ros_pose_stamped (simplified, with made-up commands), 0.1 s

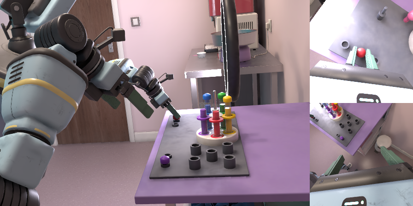R 428 -153 278, 39 47 -79, 77 -64 0, 110. L 416 532 39, 53 20 -83, 35 -94 0, 27. Camera 641 -867 482, -21 94 -26, 98 19 -11
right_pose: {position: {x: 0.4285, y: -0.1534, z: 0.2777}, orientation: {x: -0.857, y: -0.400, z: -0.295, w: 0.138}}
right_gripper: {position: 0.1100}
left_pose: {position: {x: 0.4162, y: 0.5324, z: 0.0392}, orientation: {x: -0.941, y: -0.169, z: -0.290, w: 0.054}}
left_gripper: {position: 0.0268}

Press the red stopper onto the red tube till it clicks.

right_pose: {position: {x: 0.4283, y: -0.1535, z: 0.2777}, orientation: {x: -0.857, y: -0.400, z: -0.295, w: 0.138}}
left_pose: {position: {x: 0.4162, y: 0.5317, z: 0.0457}, orientation: {x: -0.941, y: -0.167, z: -0.290, w: 0.053}}
left_gripper: {position: 0.0179}
